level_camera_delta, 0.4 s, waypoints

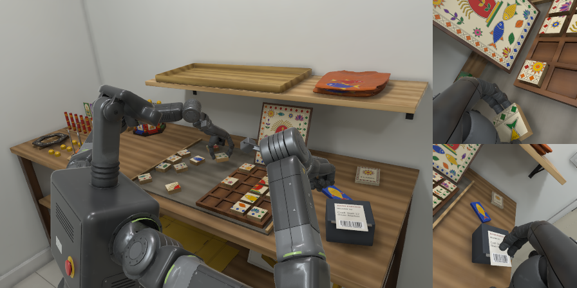R 180 440 666, 12 99 13, 65 -17 74, 54, tips 15 12 124, 24 81 126, 6 82 125, -10 40 66, -22 39 59. L -31 577 1202, -5 100 -1, -94 -5 -32, 43, tips 16 -16 124, 24 -75 125, 7 -75 125, -10 -41 57, -22 -41 52. Base. Camera 1450, -3 40 92, 100 9 0

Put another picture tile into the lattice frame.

R500501500500500500499t500500500i500500500m500500500r500500500l501499500 L552501391499540503485t500489498i499506499m500507499r499498499l500500499 B500500500
